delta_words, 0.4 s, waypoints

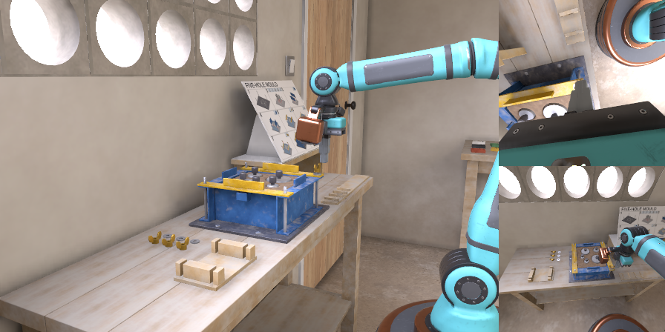R 219 235 1264, 0 100 0, 88 0 -47, 0. Camera 385, 0 20 98, 100 1 0

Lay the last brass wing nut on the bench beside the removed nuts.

R left 21 up 6 near 11 tipaway 0 open 33
